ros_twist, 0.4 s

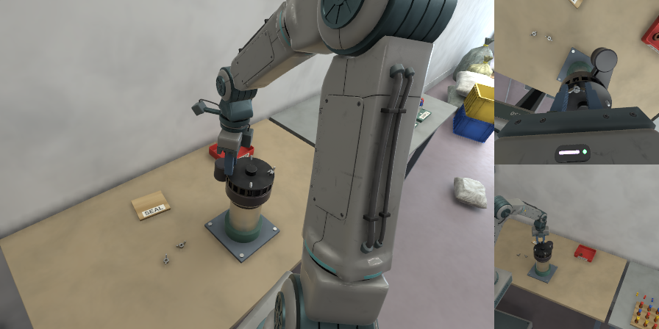R 428 -214 1043, 0 0 -100, 49 -87 0, 31. Base. Camera 65 210 1529, 45 -61 -65, -75 -66 10

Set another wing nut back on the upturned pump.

twist: {linear: {x: 0.000, y: -0.001, z: -0.007}, angular: {x: 0.01, y: 0.01, z: -1.48}}
gripper: {position: 0.000}
cmd_vel: {linear: {x: 0.000, y: 0.000}, angular: {z: 0.000}}
